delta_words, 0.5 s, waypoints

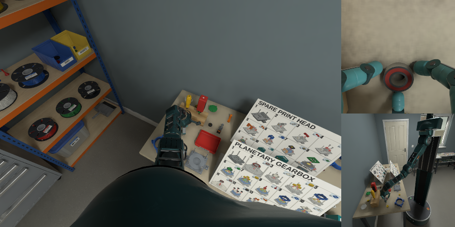R 74 856 474, 0 100 0, -81 0 -59, 49, tips 0 -33 153, 29 17 153, -29 17 153. Base. Camera 873, 0 82 57, 100 0 0

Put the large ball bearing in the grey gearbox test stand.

R right 0 close 28t500513498i485491496m515491496 B500500500
